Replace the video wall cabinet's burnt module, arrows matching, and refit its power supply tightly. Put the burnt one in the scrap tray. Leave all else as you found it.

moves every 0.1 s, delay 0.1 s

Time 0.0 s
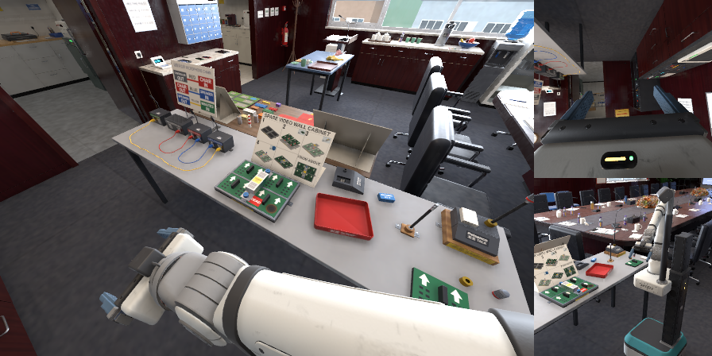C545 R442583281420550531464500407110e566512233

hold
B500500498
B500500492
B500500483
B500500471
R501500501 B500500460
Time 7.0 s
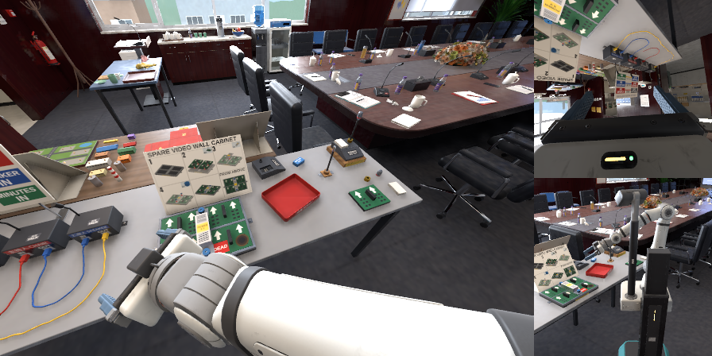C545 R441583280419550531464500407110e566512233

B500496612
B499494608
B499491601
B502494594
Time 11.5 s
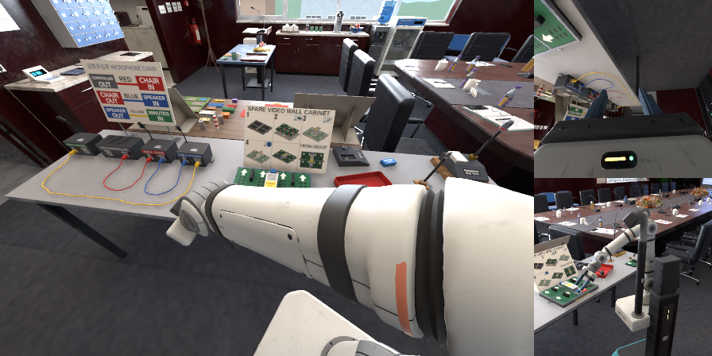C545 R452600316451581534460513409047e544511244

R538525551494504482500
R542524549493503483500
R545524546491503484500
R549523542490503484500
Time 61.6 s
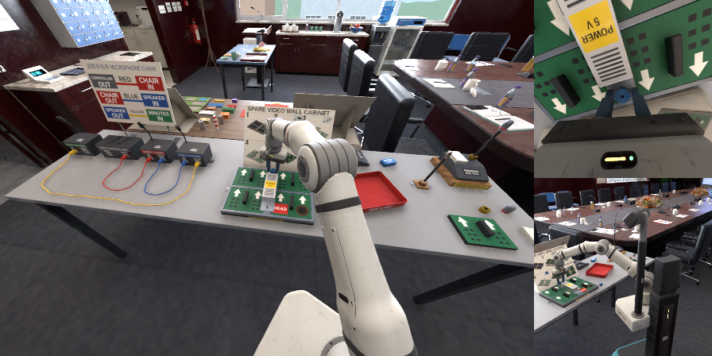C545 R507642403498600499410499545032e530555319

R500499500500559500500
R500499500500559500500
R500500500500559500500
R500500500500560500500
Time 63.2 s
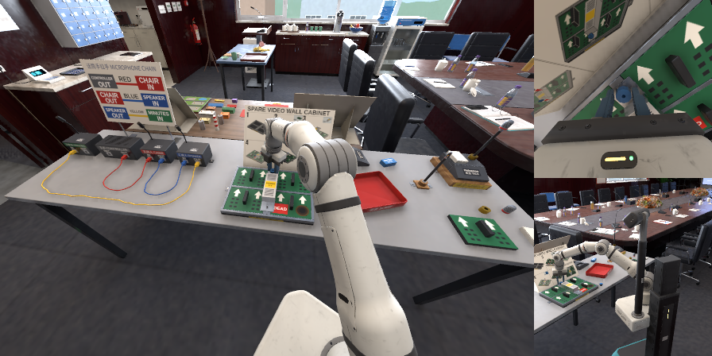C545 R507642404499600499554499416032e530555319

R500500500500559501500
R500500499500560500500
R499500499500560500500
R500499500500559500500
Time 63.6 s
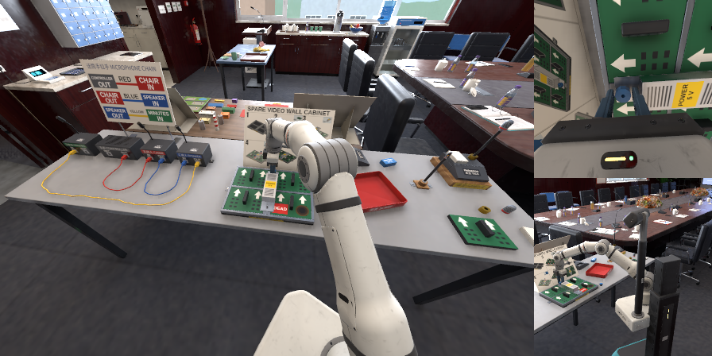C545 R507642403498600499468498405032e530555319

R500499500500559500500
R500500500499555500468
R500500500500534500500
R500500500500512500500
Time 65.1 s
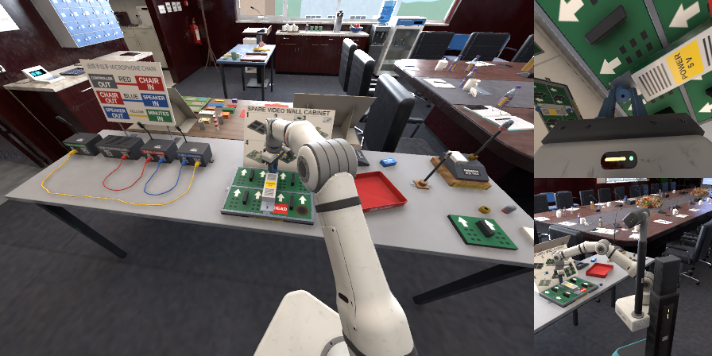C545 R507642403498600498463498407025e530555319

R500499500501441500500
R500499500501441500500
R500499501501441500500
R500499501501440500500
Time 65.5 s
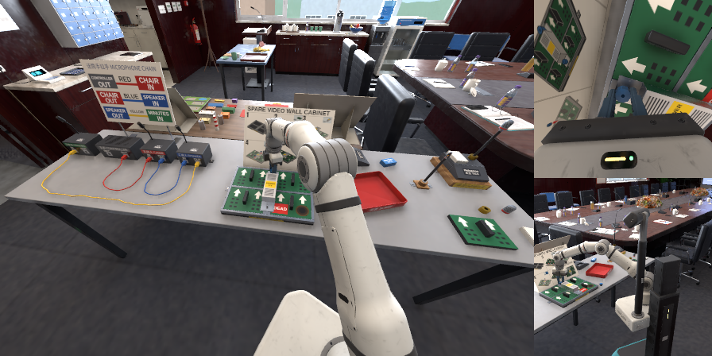C545 R507642403499600498548499412025e530555319

R500499501501440500500
R500499501501441500500
R499499501501441501500
R499499501501441501500
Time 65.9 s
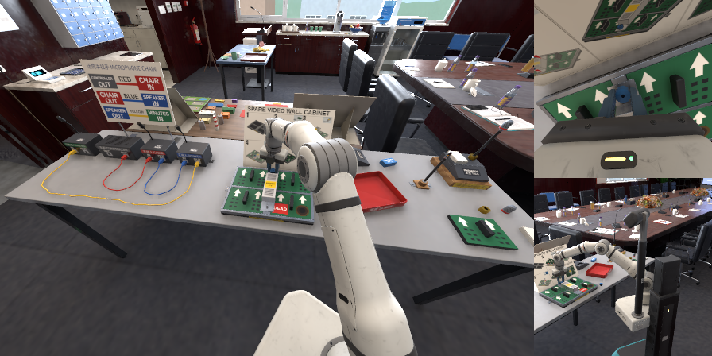C545 R507642403499600498598501483025e530555319

R499499501501440501500
R499499501501440501500
R498499501500441501500
R498499501500441501500
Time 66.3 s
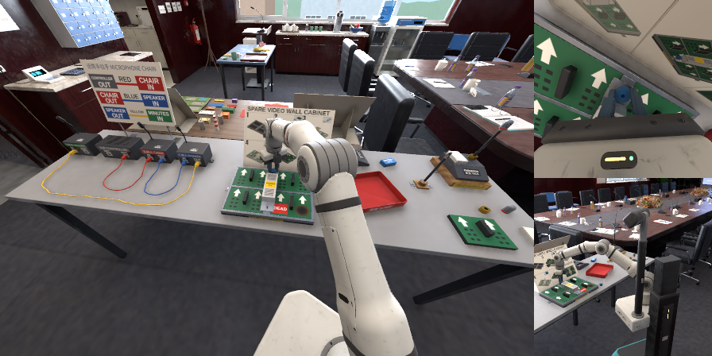C545 R508642403499600499575501566025e530555319

R498499501500441501500
R498499501500441501500
R498499501500440501500
R498499500500440501500
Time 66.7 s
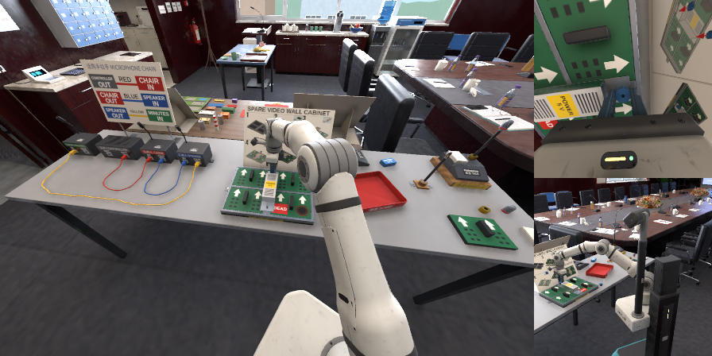C545 R508642403499600499496501600025e530555319

R498499500500441501500
R498499500500441501500
R498499500500440501500
R498499500500440501500
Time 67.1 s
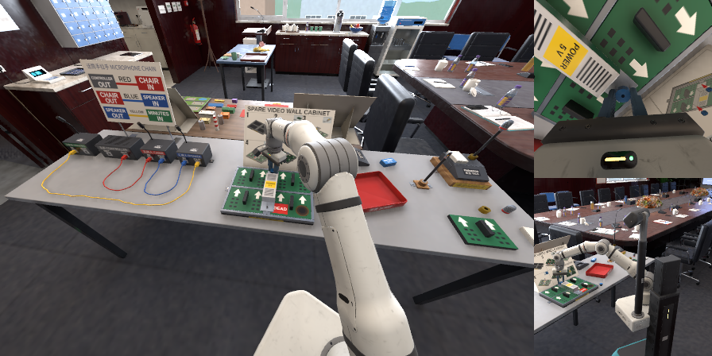C545 R508642404499600499427500568025e530555319

R498499499500445500510
R499499499500466500507
R499499499499488500500
R499499499499498500500
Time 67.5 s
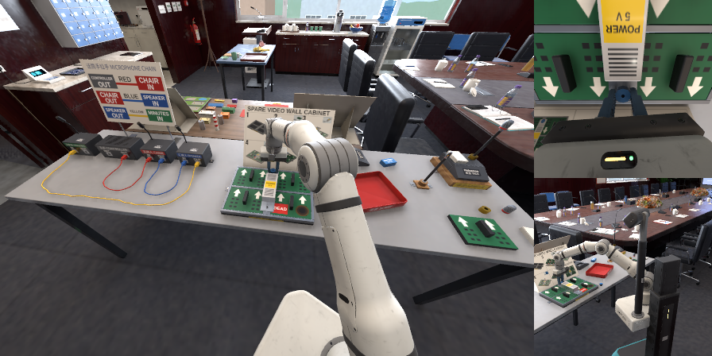C545 R507642403499600499400499499030e530555319

R500500500500504500500
R500500500500525500500
R500500500500547500500
R500500500500557500500
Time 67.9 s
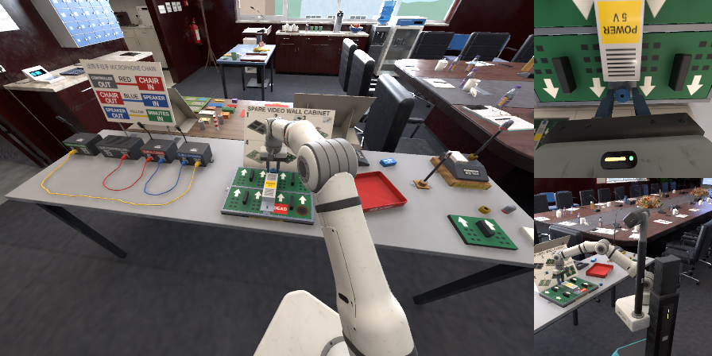C545 R507642403499600499401499514032e530555319

R500500500500559500500
R500500500500560500500
R500500500500560500500
R500500499500559500500
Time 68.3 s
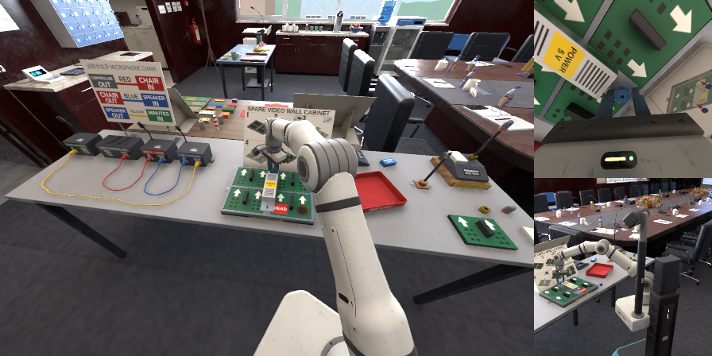C545 R507642404499600499448500585032e530555319

R500499499500559500500
R500499500500559500500
R500500500500559500500
R500500500499560501500
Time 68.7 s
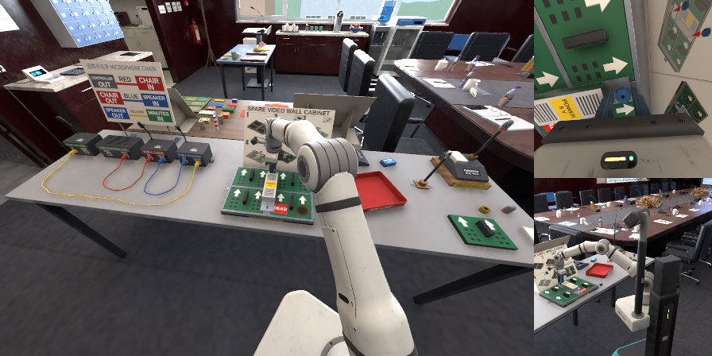C545 R507642404499600499544501590032e530555318

R500500500499560501500
R501500500500559500500
R500500500500559500500
R499499499500559500500
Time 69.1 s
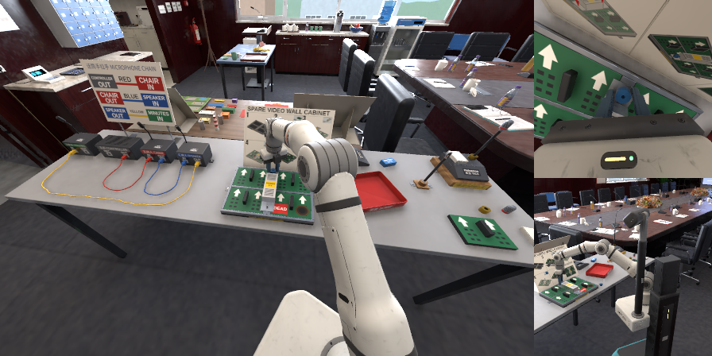C545 R507642403499600499597502522032e530555319

R500500500499559500500
R500500500500559500500
R500500500500560500500
R500499499500560500500
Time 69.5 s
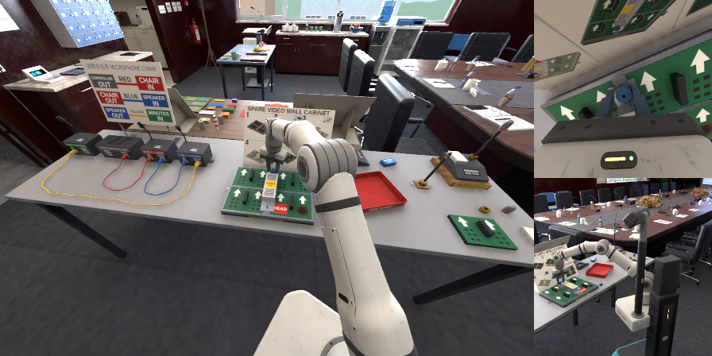C545 R507642403499600499578500438032e530555319

R500500500500559500500
R500500500500559500500
R500500500500559500500
R500499500500559500500
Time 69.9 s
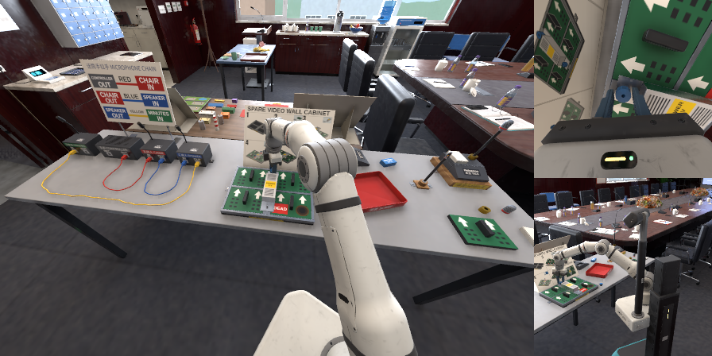C545 R507642403499600499501499400032e530555319

R500499500500559500500
R500500500500559500500
R500500500500555500468
R500500500500535500500
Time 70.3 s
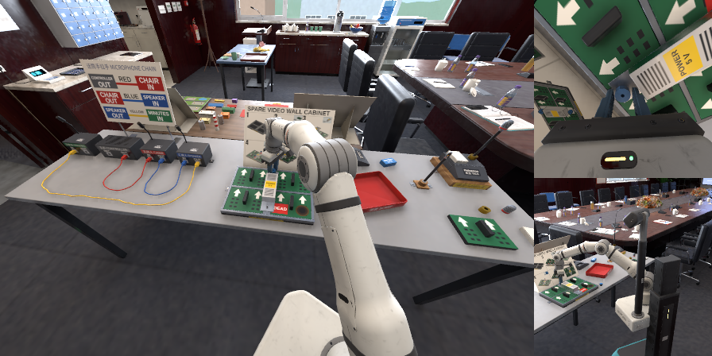C545 R507642403499600499423498436032e530555319

R500500500500513500500
hold
hold
hold
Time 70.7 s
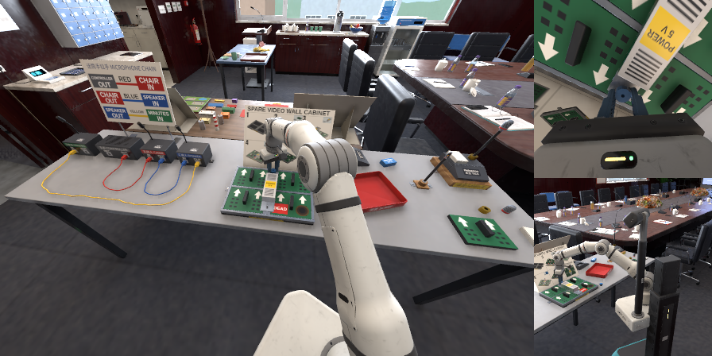C545 R507642404499600499412498453027e530555319

R499500499500475500500
R499500499500450500500
R500499499500441501500
R500499500500441501500
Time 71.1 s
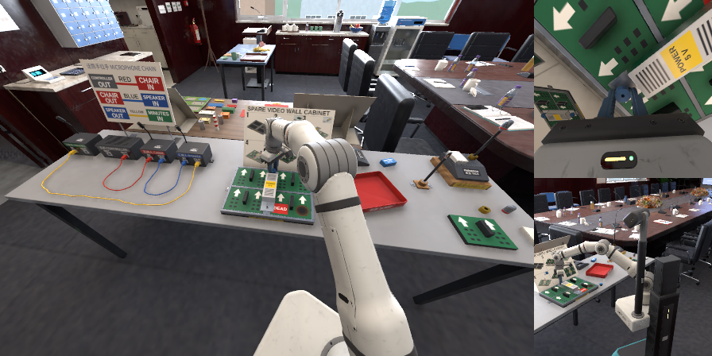C545 R507642403499600499443498418027e530555319

R500499500500441500500
R500499500500440500500
R500499500500440500500
R500500500500441500500
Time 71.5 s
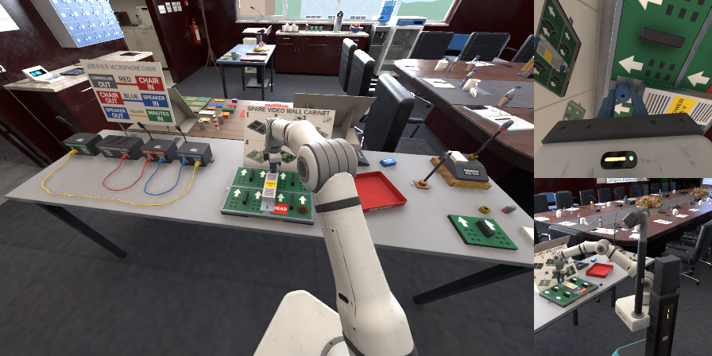C545 R507642403499600499528499404027e530555319

R500499501500441501500
R500499501500441501500
R500499501501441500500
R500499501501440500500
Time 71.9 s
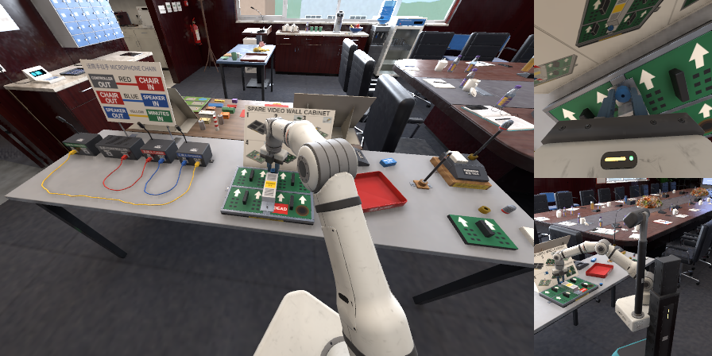C545 R507642403499600499596501472027e530555319

R499499501501440500500
R499500501501441500500
R499500501501441501500
R499499501500440501500
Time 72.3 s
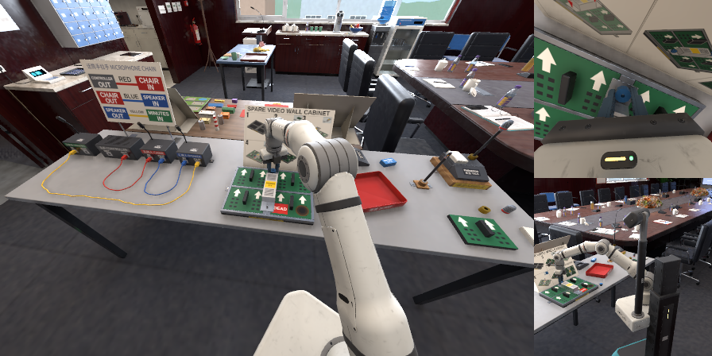C545 R508642403499600499588501548027e530555319

R498499501500440501500
R498499501500441501500
R498499501500441501500
R498499501500441501500
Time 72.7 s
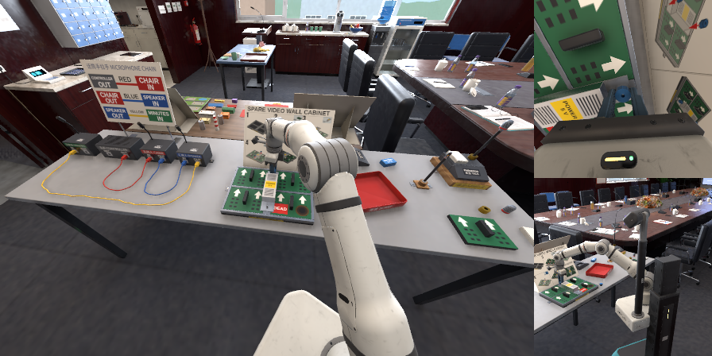C545 R508642403499600499507501600027e530555319

R498499500500441501500
R498500500500440501500
R498500500500440501500
R498499500500441501500
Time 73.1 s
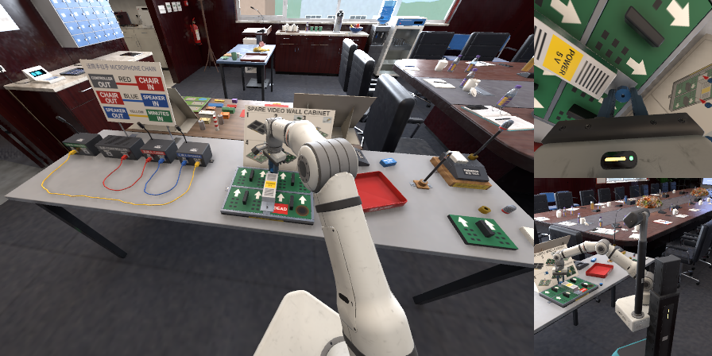C545 R508642404499600499426500568027e530555319

R498499499500441501500
R498499499500444500510
R499499499500465500505
R499500499500488501500
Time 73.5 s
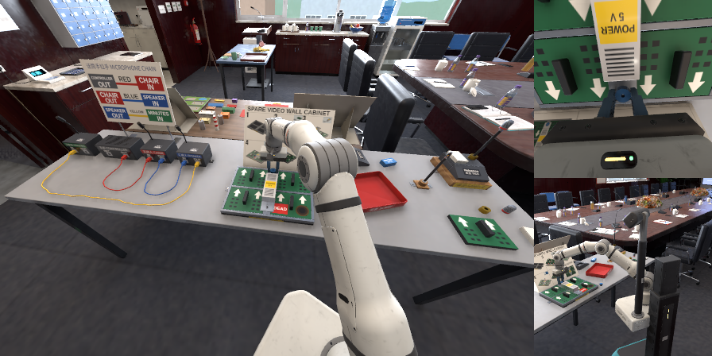C545 R507642403499600499400499500032e530555319

hold
R500500500
hold
R500500500500504500500
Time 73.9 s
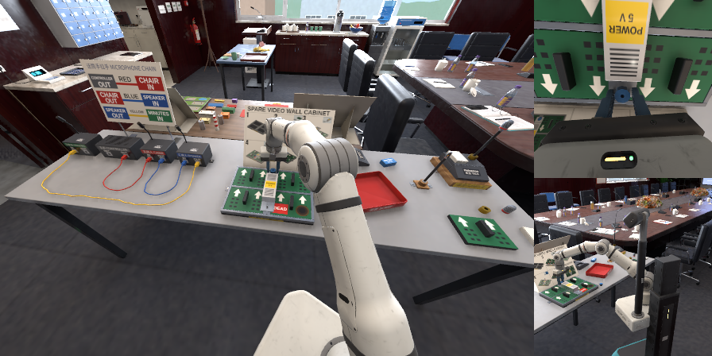C545 R507642403498600499400498499032e530555319

R500500500500523500500
R500500500500543500500
R500499500500552500500
R500499500499554500500
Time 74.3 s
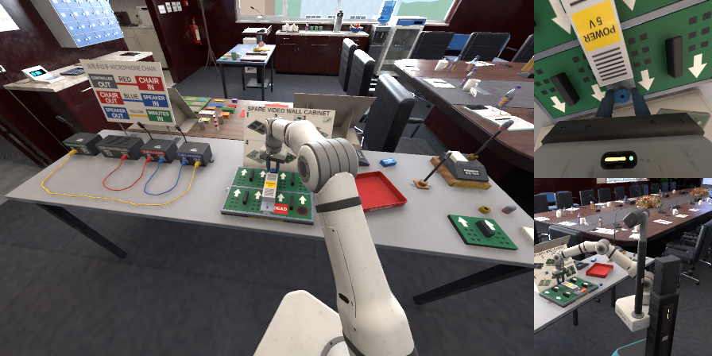C545 R507642404498600499414499550032e530555319

R500500499499555500500
R500500500500555500500
R500499500500555500500
R500500500500554500500
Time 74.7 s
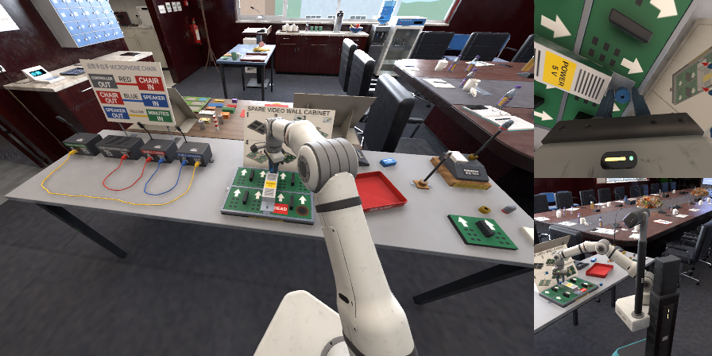C545 R507641404498600499478500598032e530555319

R500500500500554500500
R500500499499555500500
R500499499499555500500
R500500500500555500500
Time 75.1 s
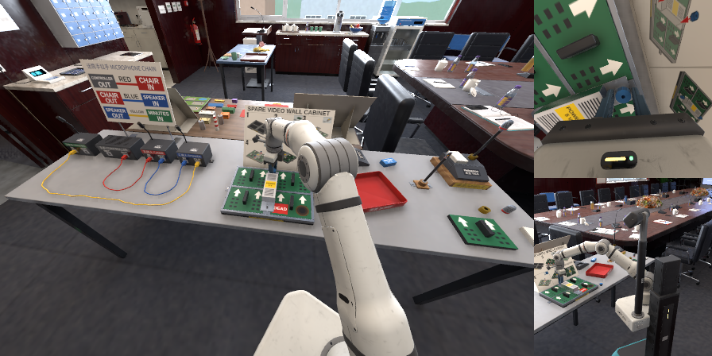C545 R507642403498600499557502582032e530555319

R500500500500554500500
R500500500500554500500
R500500500500555500500
R500499500500551500468
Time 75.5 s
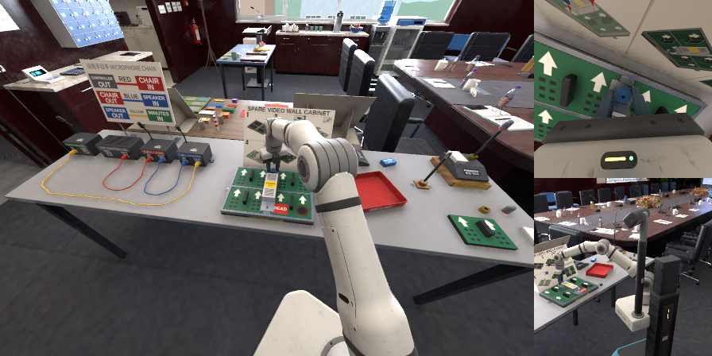C545 R507642403499600499599501514032e530555318

R500499500500532500500
hold
hold
hold
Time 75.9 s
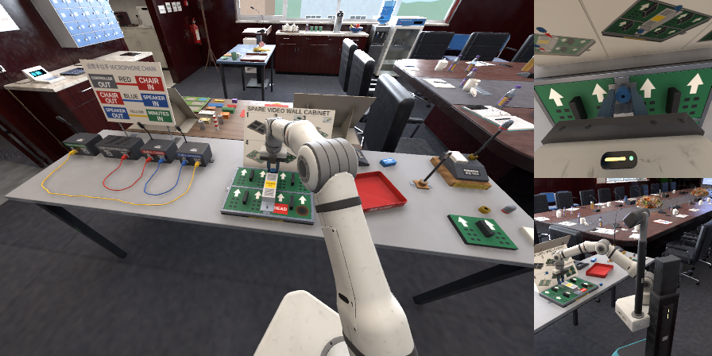C545 R507641404499600499599501486027e530555319

hold
R499500500500477501500
R499500500500454501500
R499500500500445500500
R500500500500445500500
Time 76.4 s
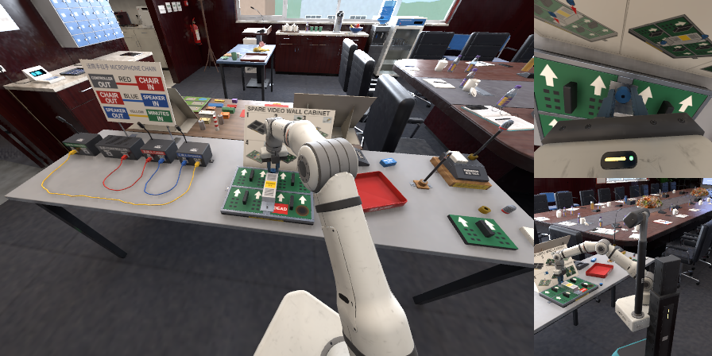C545 R507641404499600499596501529027e530555319

R500500500500446500500
R500500500500446500500
R500500500500445500500
R500500500500445500500
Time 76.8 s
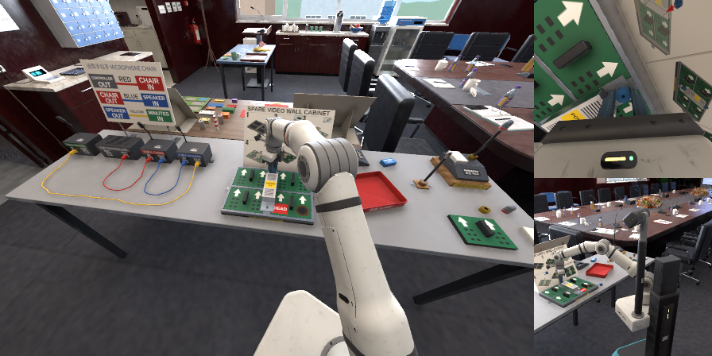C545 R507641403499600499534501594027e530555319

R500500500500445500500
R500500500500445500500
R500500500500446500500
R500500500500446500500
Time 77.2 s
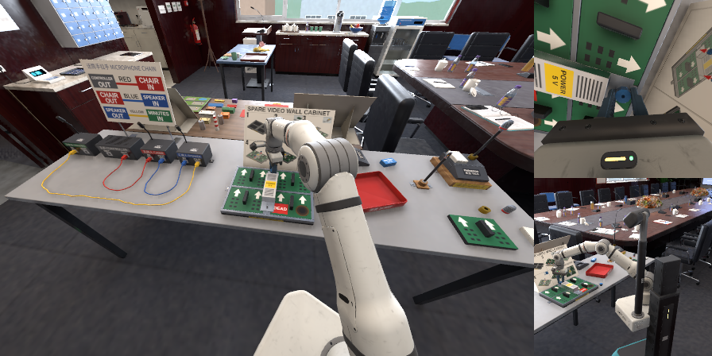C545 R507641403498600499455500589027e530555319

R500500501500445500500
R500500501500445500500
R500500500501445500500
R500500500501449501500
